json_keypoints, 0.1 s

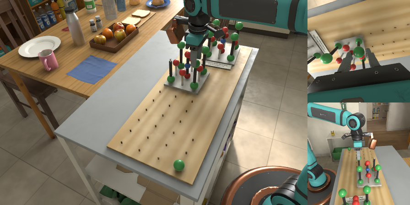R 538 -230 171, 0 0 -100, 0 100 0, 44. Camera 288 502 689, 39 -61 -69, -88 -47 -7
{"arm": {"points": [538.5, -229.8, 291.0, 538.3, -262.0, 171.0, 538.6, -197.6, 171.0]}}

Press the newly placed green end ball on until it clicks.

{"arm": {"points": [538.9, -229.4, 306.8, 538.8, -261.7, 186.9, 539.1, -197.3, 186.8]}}
